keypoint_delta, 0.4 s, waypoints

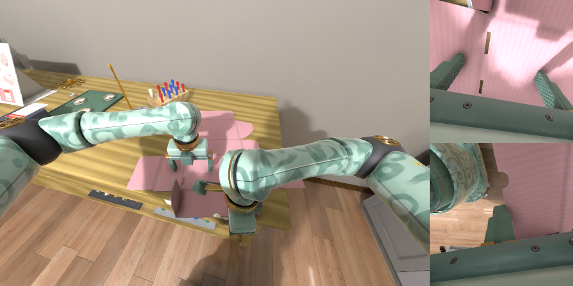R 50 408 117, -1 100 -4, -2 4 100, 0. L -78 414 283, 0 100 1, 100 0 0, 110. Base. Head 0 46. Camera 428, 0 72 70, 100 0 0

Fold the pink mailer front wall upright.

R499487506500501500500501500 L499515501507499498498502498 B500500500 E500500
